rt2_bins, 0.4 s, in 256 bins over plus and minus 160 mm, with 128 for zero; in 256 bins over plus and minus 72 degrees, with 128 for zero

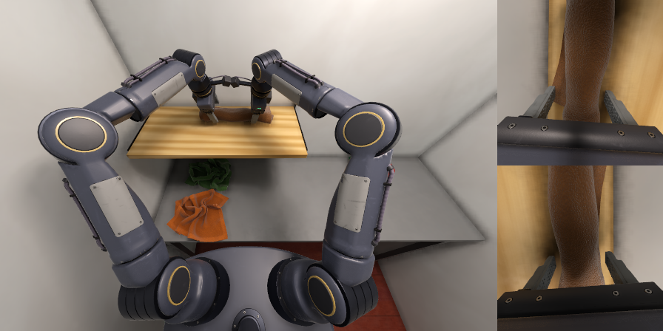R 640 -20 1199, 39 14 -91, 92 1 40, 78. L 640 135 1202, 40 -14 -91, -92 0 -40, 78. Base. Head 0 52. Camera 50 1 1598, 61 0 -79, 0 -100 0

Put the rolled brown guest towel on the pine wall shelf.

0 117 128 148 128 118 128 73 116 128 147 128 118 128 75 128 128 128 128 128
